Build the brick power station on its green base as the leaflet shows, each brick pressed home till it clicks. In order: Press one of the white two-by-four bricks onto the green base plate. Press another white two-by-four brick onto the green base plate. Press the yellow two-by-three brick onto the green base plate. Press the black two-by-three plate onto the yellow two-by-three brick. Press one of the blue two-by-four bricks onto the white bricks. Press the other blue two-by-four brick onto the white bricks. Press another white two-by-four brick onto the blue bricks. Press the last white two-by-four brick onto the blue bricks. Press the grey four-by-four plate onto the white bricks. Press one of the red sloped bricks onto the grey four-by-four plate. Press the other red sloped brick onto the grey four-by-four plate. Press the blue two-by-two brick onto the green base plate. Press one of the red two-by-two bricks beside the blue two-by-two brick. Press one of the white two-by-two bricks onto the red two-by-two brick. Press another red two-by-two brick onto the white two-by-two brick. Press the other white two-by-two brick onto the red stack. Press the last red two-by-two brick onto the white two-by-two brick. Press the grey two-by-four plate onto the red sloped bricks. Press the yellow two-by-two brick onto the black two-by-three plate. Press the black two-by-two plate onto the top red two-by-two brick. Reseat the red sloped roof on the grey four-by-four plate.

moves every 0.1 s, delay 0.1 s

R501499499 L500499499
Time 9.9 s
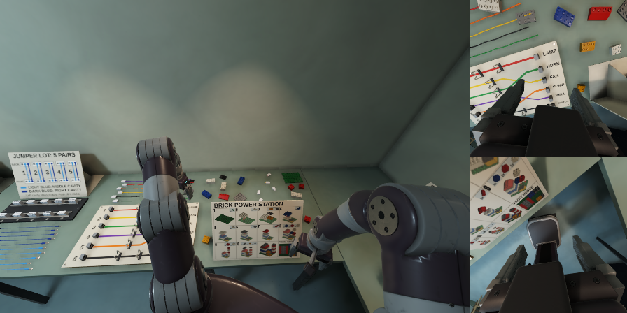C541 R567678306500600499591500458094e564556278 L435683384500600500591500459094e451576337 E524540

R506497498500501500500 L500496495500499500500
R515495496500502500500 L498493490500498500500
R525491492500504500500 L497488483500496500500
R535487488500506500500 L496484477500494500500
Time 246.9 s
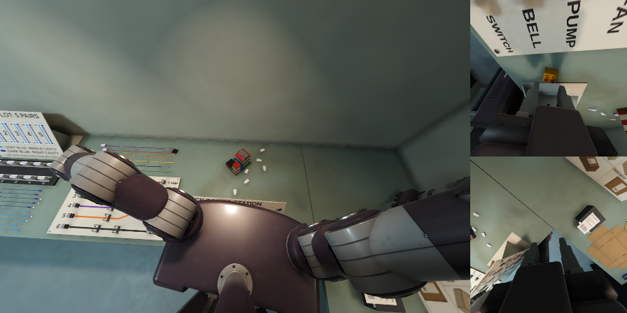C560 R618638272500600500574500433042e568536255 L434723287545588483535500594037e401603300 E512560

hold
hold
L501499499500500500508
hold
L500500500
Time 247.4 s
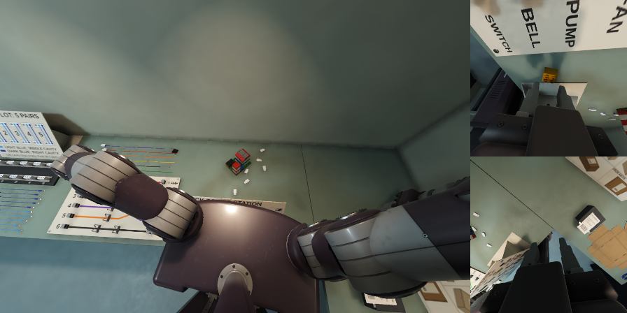C560 R618638272500600500574500433042e568536255 L434723287545588483535500594042e401603300 E512560

hold
L502501500500501500500
L504503500500502500500
L505507499500502500500
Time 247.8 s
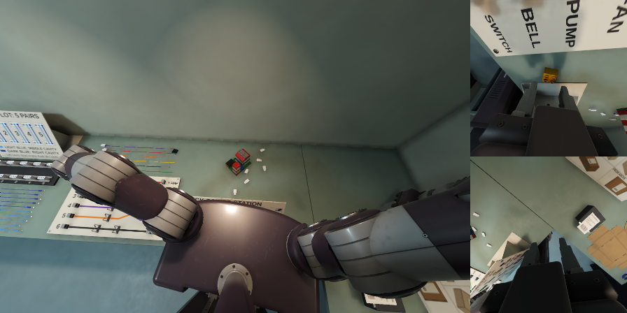C560 R618638272500600500574500433042e568536255 L434723287545588483536500593045e402603300 E512560

L505512499500502500500
L505515499
L502515500
L500513500
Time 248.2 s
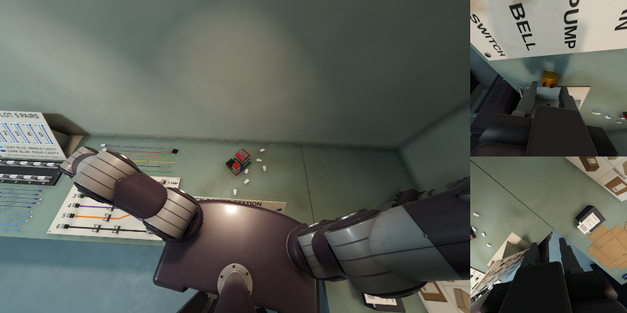C560 R618638272500600500574500433042e568536255 L437729287545587482538500592045e402610302 E512560

L500509500
L500504500
hold
hold
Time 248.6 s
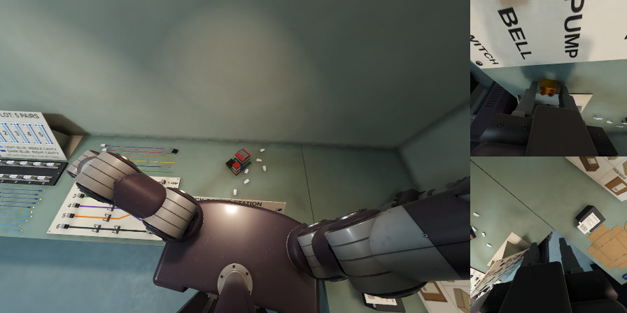C560 R618638272500600500574500433042e568536255 L436732287545588482538500592045e402613302 E512560

L501500500500500501460
L501500500500500500460
L501499500500500500463
hold
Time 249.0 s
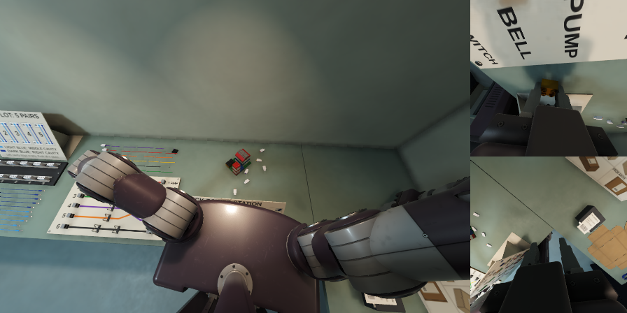C560 R618638272500600500574500433042e568536255 L437732287544588482538500592030e402613302 E512560

L500498500
L498492504500501500500
L496485511
L493483526500502500500
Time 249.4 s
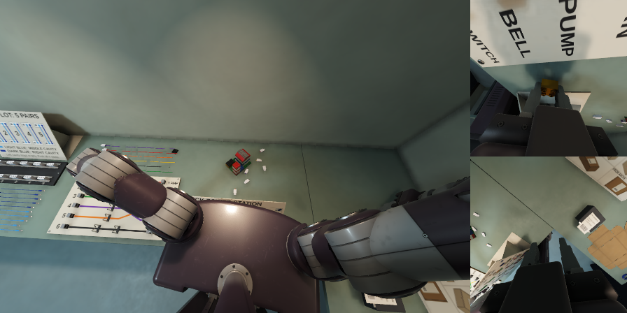C560 R618638272500600500574500433042e568536255 L436729289544588481539500592030e403609304 E512560

L490484539500503499500
L491487548500504499500
L494490552501504499500
L501492553501505499500
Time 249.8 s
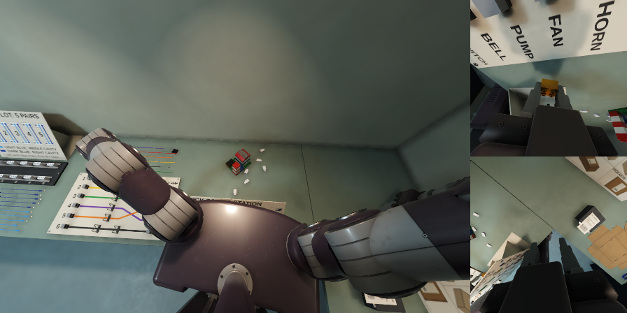C560 R618638272500600500574500433042e568536255 L432723309543588478545501589030e411603318 E512560

L509493552501505500500
L519493549501505500500
L527494545501506499500
L534496540501506499500
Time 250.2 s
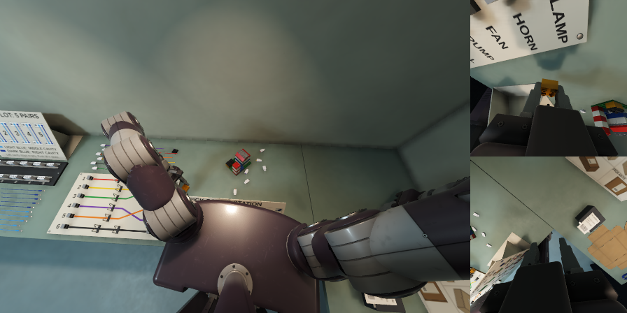C560 R618638272500600500574500433042e568536255 L439721330540588474553501585030e425602332 E512560

L540497535501506499500
L545497531501506499500
L547497528501505499500
L548498525501505499500
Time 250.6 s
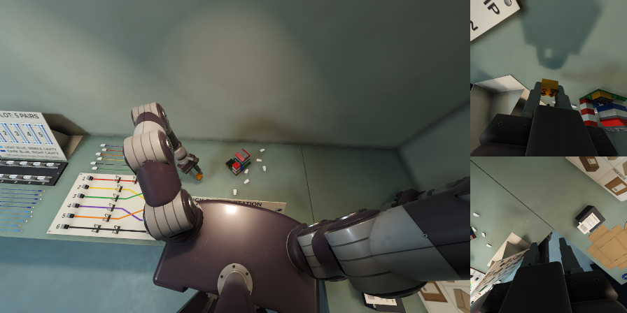C560 R617638272500600500574500433042e567536255 L458720344537588471560501580030e442603341 E512560

L549498524501506499500
L549499524500506499500
L548499525500505499500
L546499526500505499500
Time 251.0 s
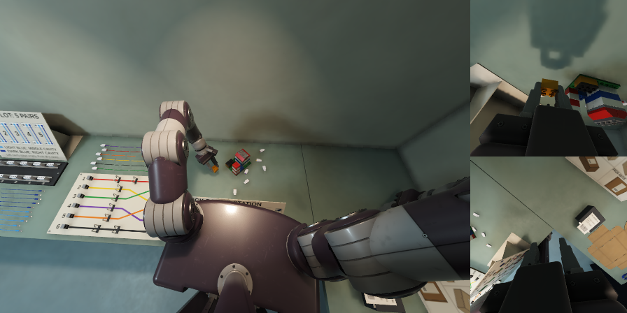C560 R617638272500600500574500433042e567536255 L479719355534588467568501574030e460605345 E512560

L544500528501506499500
L537502528501505499500
L528503525501504499500
L517505516
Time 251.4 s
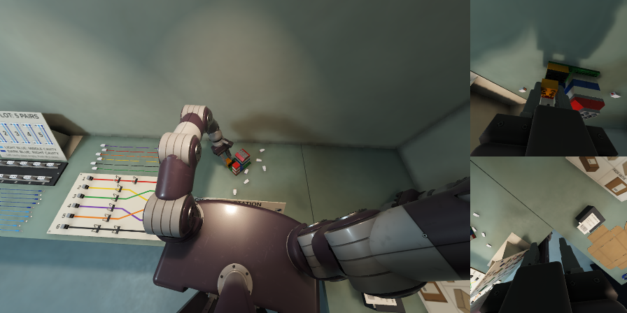C560 R617638272500600500574500433042e567536255 L495720367532588464573501568030e472613347 E512560

L507507508500501499500
L501505503
hold
L499500499501500500500
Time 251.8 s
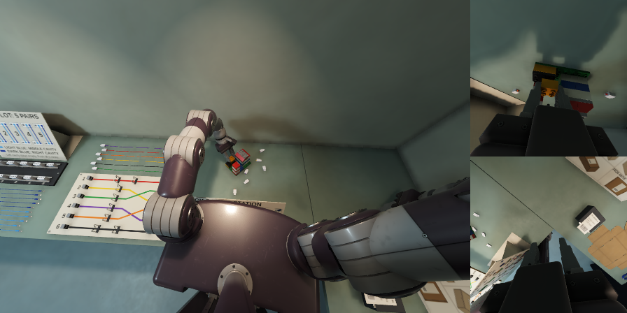C560 R617638272500600500574500433042e567536255 L497722370532588464574500567030e473617347 E512560

hold
hold
L500499499
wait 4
L499499499
hold
hold
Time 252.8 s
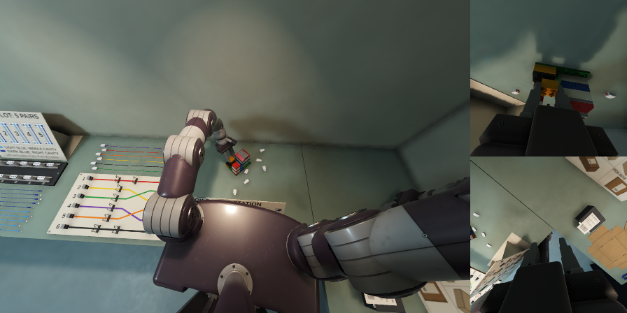C560 R617638272500600500574500433042e567536255 L497722370532588465574500567030e473617347 E512560

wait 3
L498499497
L498500496
L498501497500499500500
L499502498
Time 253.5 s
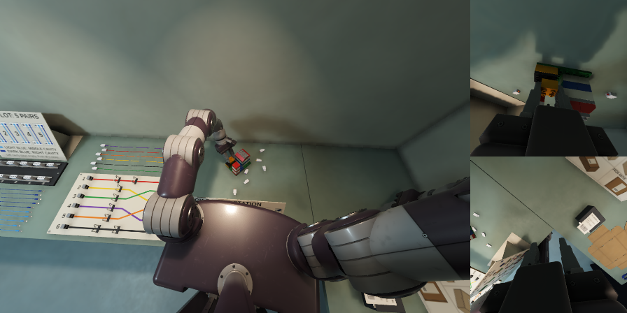C560 R617638272500600500574500433042e567536255 L497723369532588465574500568030e473617347 E512560

L500502499
L500503500
L499503500
L499502499
